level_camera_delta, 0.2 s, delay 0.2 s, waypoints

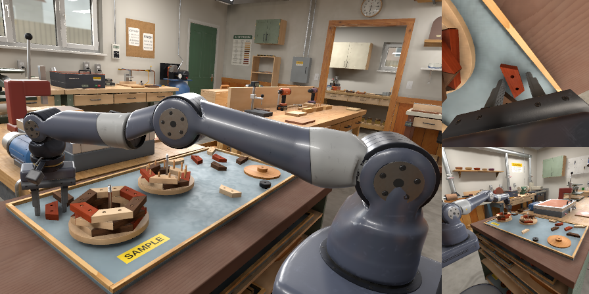R -401 381 682, -9 99 11, -88 -3 -48, 47. Base. Camera 1286, 2 27 96, 100 -7 0

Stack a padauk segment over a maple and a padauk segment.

R502499502500500500460 B500500500
